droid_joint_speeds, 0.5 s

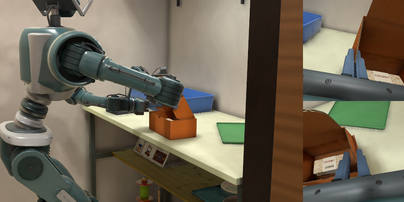R joints 69 30 -87 125 18 -95 90, 477 -67 883, 79 0 -61, -1 -100 -2, 14. L joints 30 37 -70 118 -45 -72 87, 500 124 851, 100 1 -8, 1 -100 0, 1. Torso joints 320. Base. Camera -309 -1651 1231, 39 90 -18, 92 -40 0

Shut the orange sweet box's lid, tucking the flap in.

[0.22, 0.46, 0.15, 0.21, 0.54, 0.31, -0.50, 0.61, 0.00, 0.00, 0.00, 0.00, 0.00, 0.00, 0.00, 0.98, 0.000, 0.000, 0.000, 0.000]
